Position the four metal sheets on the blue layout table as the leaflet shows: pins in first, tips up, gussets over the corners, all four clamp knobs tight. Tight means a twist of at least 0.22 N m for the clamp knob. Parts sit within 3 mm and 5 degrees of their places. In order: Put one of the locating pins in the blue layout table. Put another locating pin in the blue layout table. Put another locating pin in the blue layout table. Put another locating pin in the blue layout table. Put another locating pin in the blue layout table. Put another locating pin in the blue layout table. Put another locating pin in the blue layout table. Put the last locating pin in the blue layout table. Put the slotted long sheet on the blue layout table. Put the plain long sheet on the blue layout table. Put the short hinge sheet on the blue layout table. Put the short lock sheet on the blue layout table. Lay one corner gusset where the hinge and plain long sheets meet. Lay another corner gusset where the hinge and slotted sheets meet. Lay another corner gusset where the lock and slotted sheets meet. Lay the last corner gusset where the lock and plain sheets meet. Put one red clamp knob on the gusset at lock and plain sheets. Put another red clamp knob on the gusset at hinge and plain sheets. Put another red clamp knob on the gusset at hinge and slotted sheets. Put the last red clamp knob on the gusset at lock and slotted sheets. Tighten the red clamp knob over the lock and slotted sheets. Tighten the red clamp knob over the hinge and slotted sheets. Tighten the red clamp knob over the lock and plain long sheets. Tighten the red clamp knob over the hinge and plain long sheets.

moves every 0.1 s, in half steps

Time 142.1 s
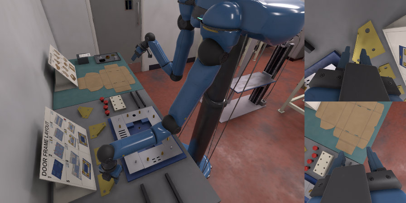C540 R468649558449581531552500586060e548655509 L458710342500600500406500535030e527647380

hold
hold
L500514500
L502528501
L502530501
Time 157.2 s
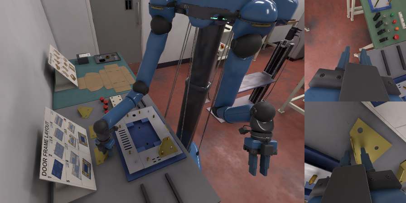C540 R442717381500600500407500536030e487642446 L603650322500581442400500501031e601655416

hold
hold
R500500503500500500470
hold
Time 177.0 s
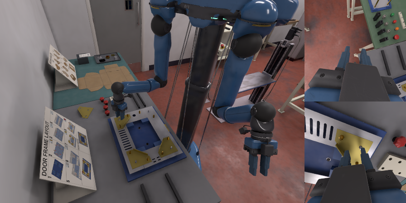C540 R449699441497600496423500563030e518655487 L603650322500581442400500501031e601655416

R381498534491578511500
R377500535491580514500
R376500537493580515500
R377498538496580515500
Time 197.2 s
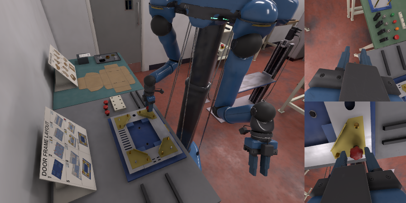C540 R499700465499600500458500591050e547636529 L603650322500581442400500501031e602655416

R478466482500504500500
R457470464500506500500
R430482447500512500500
R408496436500516500500
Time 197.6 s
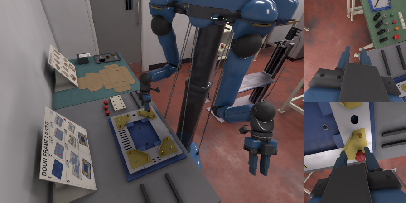C540 R490693458499600500464500593050e543643517 L603649322500581442400500501031e601655416

R392500442501520498500
R383500452501522498500
R380498473500526500500
R377498494499530502500
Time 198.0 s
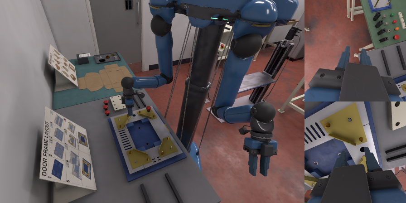C540 R464694447500600500481500598050e526654493 L603650322500581442400500501031e601655416

R378500513499530502500
R377500525502530501500
R381500539502530501500
R387500552502530501500
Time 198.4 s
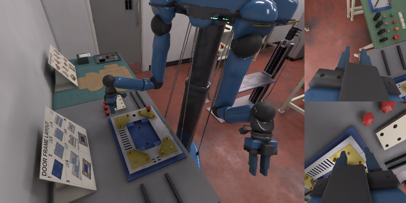C540 R437693452501600500504500600050e508655482 L603650322500581442400500501031e602655416

R401500572502532501500
R421500588500534503500
R451504590500530503500
R475512580502524501500
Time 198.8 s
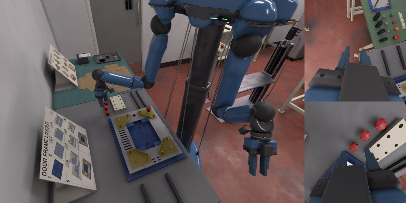C540 R419694470500600500528500596050e496653481 L603650322500581442400500501031e601655416

R490534556502516501500
R497552531502510501500
R500554513
R500544503
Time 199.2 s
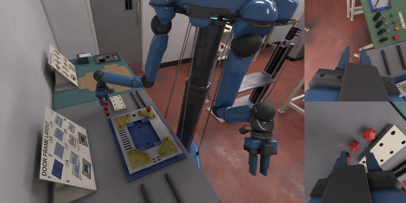C540 R417703478500600500536500593050e496653483 L603650322500581442400500501031e601655416

R502524501
hold
R500500500
hold
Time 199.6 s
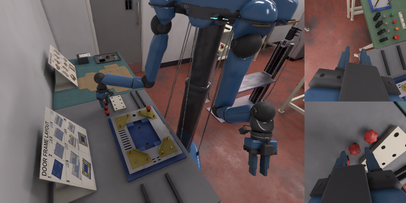C540 R417706478500600500536500593050e497654483 L603650322500581442400500501031e601655416

R500502500
R498516499
R498530499
R500536497498500499500
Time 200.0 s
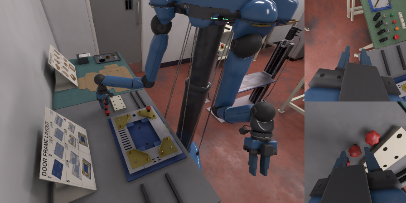C540 R417710478500600500536500593050e497654483 L603650322500581442400500501031e601655416

R500534497
R500520500
hold
hold
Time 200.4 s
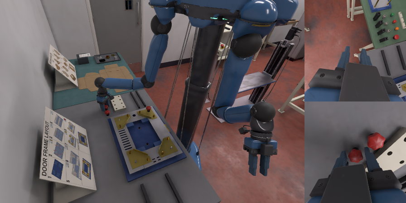C540 R417715478501600500536500593050e496653483 L603650322500581442400500501031e601655416

R500500500499500502460
R500500500499500502460
R500498500500500500460
hold
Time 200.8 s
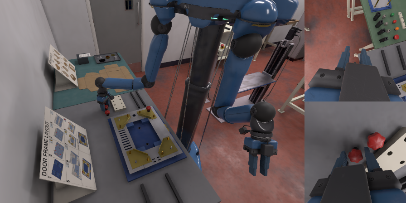C540 R417715478500600499536501593050e497654483 L603650322500581442400500501031e601655416

hold
R500500500500500500460
hold
hold
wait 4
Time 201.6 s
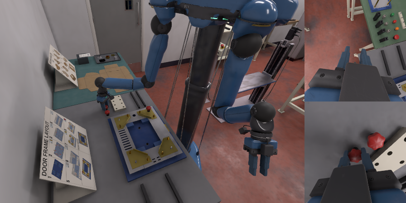C540 R417715478500600499536501593033e497654483 L603650322500581442400500501031e601655416

R500482500
R500458500
R505430497500498500500
R513410490
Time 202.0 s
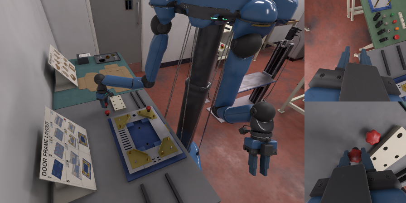C540 R417706478500600499535501594033e497654483 L603650322500581442400500501031e601655416

R530416476501494498500
R552436460501490498500
R577464442500486500500
R594486427498482499500
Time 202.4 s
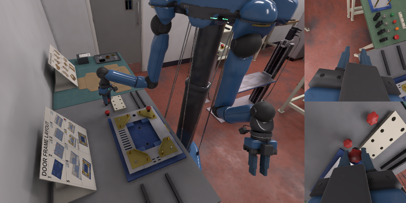C540 R428691469499600500529500596033e504655482 L603650322500581442400500501031e601655416

R602496421500480497500
R606500419500480497500
R605502421498480499500
R605502421498478499500
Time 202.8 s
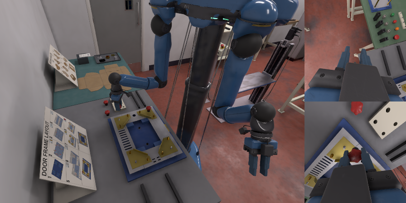C540 R451691452500600501514499599033e519655487 L603650322500581442400500501031e601655416

R603502420498478499500
R603502420498480499500
R606502419498480499500
R606500419498480499500
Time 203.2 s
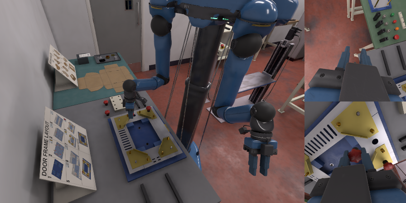C540 R474691434499600501498499600033e522654494 L603650322500581442400500501031e601655416

R605502421498480496500
R605502421498480496500
R603500420500480497500
R605500418500480497500
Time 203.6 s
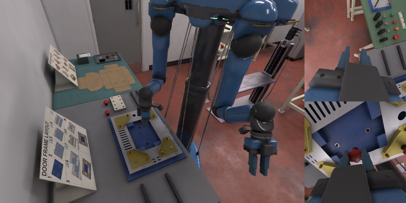C540 R497691417499600501483499598033e515655491 L603650322500581442400500501031e601655416

R606500419498480499500
R606502419498480499500
R603502420500480497500
R600506424500480497500
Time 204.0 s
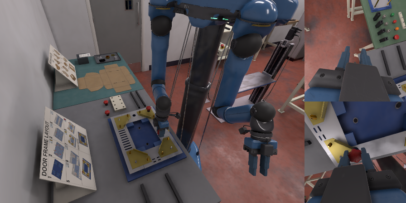C540 R520691399499600501468499595033e514655475 L603650322500581442400500501031e601655416

R582518438498484499500
R561528455498488499500
R536536473
R515538489498496499500
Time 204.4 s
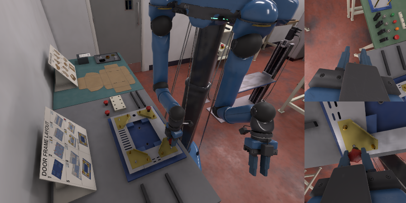C540 R533697389499600501460499591033e517653465 L603650322500581442400500501031e602655416

R504524498
hold
hold
hold
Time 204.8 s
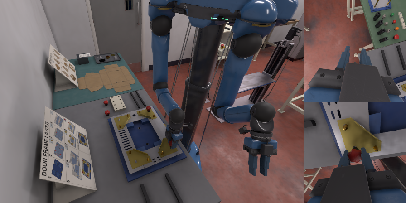C540 R534700388500600500459500591033e517653466 L603650322500581442400500501031e601655416

hold
R501500498
hold
R500504497
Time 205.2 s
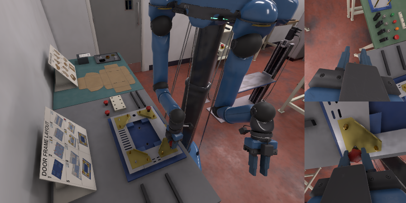C540 R534700388500600500459500591033e517653465 L603650322500581442400500501031e601655416

R501508498
R500510500
R500512500
R500510500
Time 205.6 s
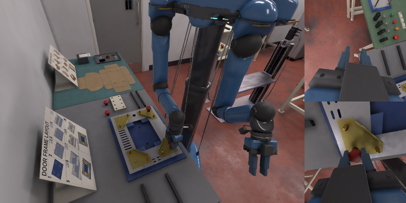C540 R534703388500600500458500591033e517653465 L603650322500581442400500501031e601655416

R500508500
hold
hold
hold
R501502498501500498517
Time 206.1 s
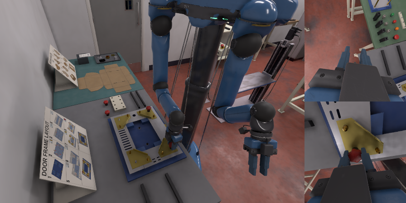C540 R534703388500600500459500591033e517653466 L603649322500581442400500501031e601655416

hold
R501500498
hold
hold
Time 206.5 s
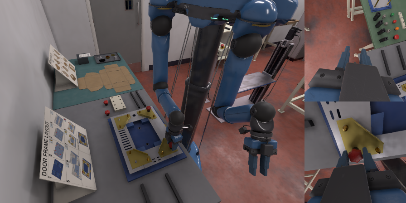C540 R534703388500600500459500591047e517653465 L603650322500581442400500501031e601655416

R500496500
R499480502
R496464505
R479460516
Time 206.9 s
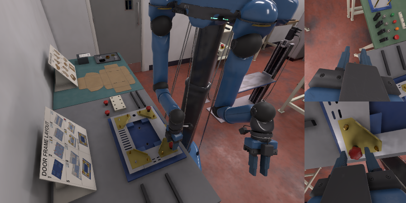C540 R534699388500600500459500591050e517653465 L603650322500581442400500501031e602655416

R456466531
R431478549
R408490564
R397496570
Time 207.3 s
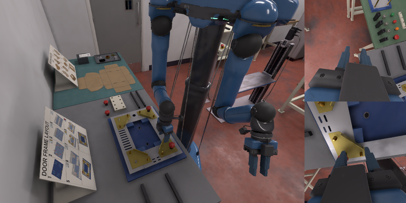C540 R519694398501600500459500591050e514655475 L603650322500581442400500501031e601655416

R396500572
R397502573
R396500572
R396500572
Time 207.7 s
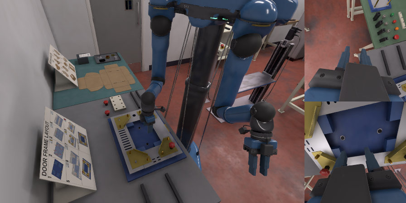C540 R496693414501600500459501591050e515655489 L603650322500581442400500501031e601655416

R396502572
R396502572
R395500574
R393500572
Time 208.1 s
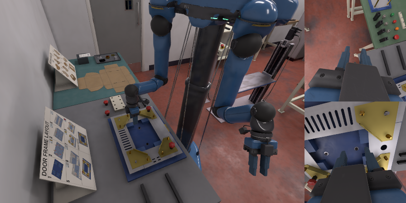C540 R473693430502600500459501591050e519655491 L603650322500581442400500501031e602655416

R393500572
R393500572
R393502572
R393500572
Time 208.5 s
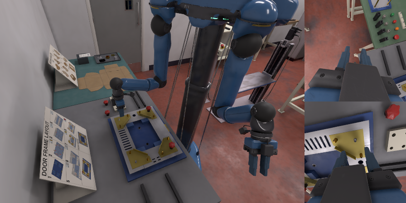C540 R450694446501600500459501591050e516655485 L603650322499581442400500501031e602655416

R396502572
R402508567
R413516558
R436532543
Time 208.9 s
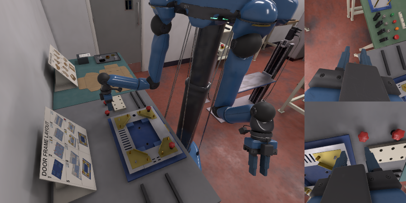C540 R429695460501600500459501591050e503654481 L603650322500581442400500501031e601655416

R460546526
R481548513
R495542503
R500524500
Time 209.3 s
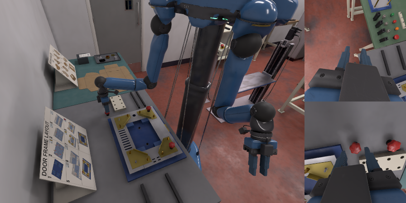C540 R423705464501600500459500591050e500654481 L603650322500581442400500501031e601655416

hold
hold
R499516502
R499532502
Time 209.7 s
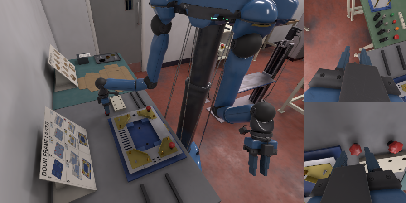C540 R423708464500600500459500591050e501654481 L603650322500581442400500501031e601655416

R499536502499500502500
R497534500
R500520500
hold
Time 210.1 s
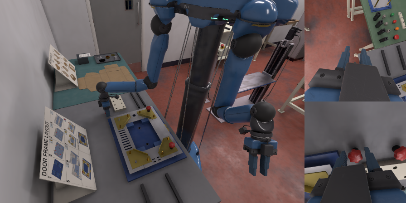C540 R423715464500600500459500591050e501654481 L603650322500581442400500501031e601655416

hold
R500500500500500500460
R500500500500500500460
R500500500500500500460
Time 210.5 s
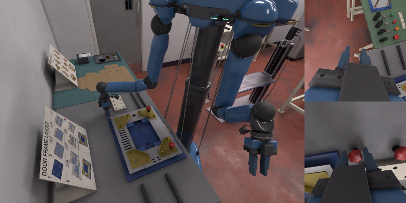C540 R423715464500600500459500591036e501654481 L603650322500581442400500501031e601655416

R500500500500500500460
R500500500500500500490
R500500500500500500490
R500500500500500500490
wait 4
R500480500
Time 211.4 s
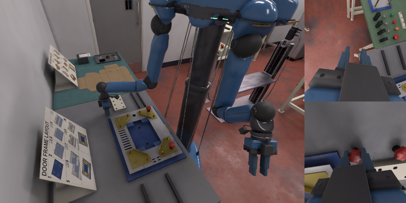C540 R423714464500600500459500591033e501654481 L603650322500581442400500501031e601655416

R500458500
R504430495
R507412488
R518418468
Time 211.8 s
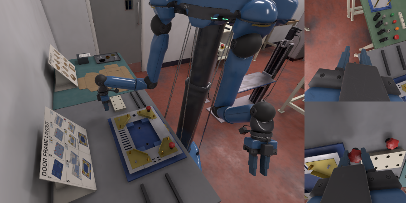C540 R424698462499600500459500591033e501654481 L603650322500581442400500501031e601655416

R532436446
R548462420
R559484401
R565494393
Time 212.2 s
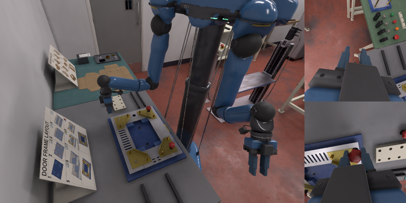C540 R435691444499600501459499591033e503654479 L603650322500581442400500501031e601655416

R568498390
R567500389
R567500389
R567500389
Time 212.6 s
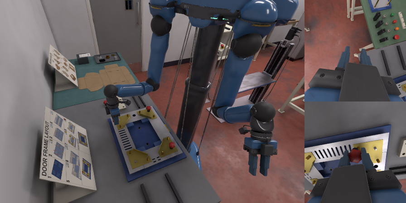C540 R450691419499600501459499591033e504654475 L603650322500581442400500501031e601655416

R567502389498502499500
R567500389
R567500389
R568500387
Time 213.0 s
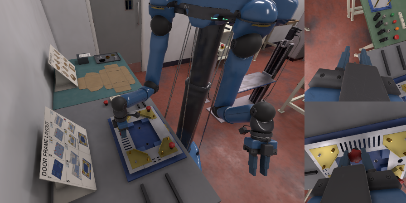C540 R465691395499600501459499591033e502652465 L603650322500581442400500501031e601655416

R568500387
R565500390
R563504396
R552516416
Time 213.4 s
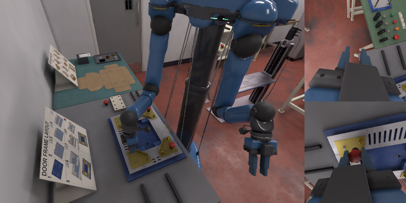C540 R479692372500600501459499591033e502647449 L603650322500581442400500501031e601655416

R538528438
R522536464
R508536484
R503522497
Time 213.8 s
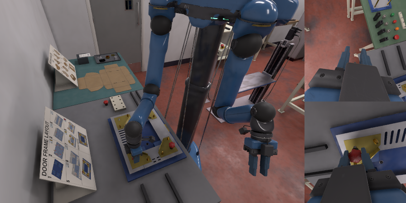C540 R483700365500600500459500591033e503645442 L603650322500581442400500501031e601655416

R500506500
hold
hold
hold
hold
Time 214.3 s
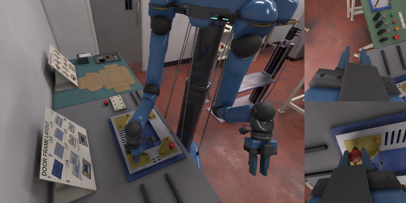C540 R483700365500600500459500591033e503645443 L603650322500581442400500501031e601655416

R503500500
R503504500
R501508498
R500510500
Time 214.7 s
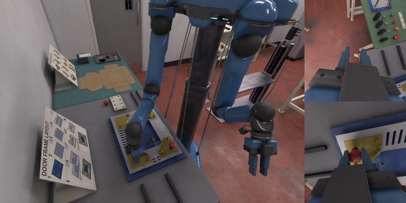C540 R483701365500600500459500591033e503645442 L603650322500581442400500501031e601655416

R500510500
R500514500
R500520500
R498502499
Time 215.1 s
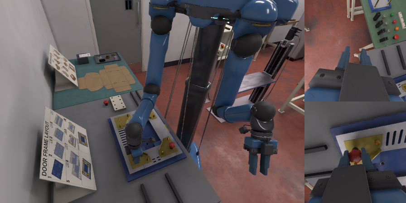C540 R483701365500600500459500591033e503644442 L603649323499581441400500501031e601655416

R500500500
hold
hold
hold
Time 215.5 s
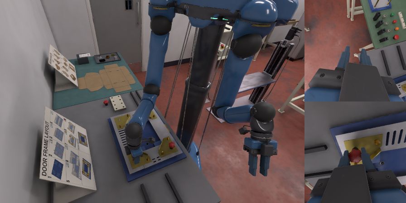C540 R483701365500600500459500591033e503644442 L603650322500581442400500501031e601655416

hold
R499496502
R499490502
hold
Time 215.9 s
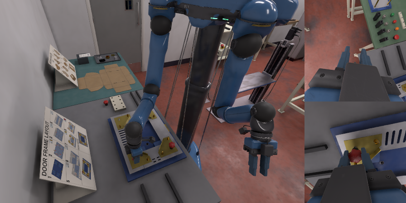C540 R483700365500600500459500591033e503645443 L603650322500581442400500501031e601655416

hold
hold
hold
R500500500
R500504500
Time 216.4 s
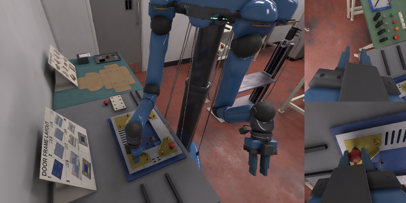C540 R483700365500600500459500591033e503645443 L603650322500581442400500501031e601655416

R500508500
R500510503
R500510503
R499512502
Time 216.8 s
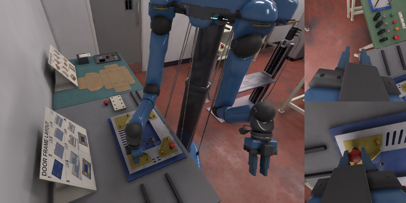C540 R483702365500600500459500591033e503645443 L603650322500581442400500501031e601655416

R500510500
R500506500
hold
hold
R499502502500500500517
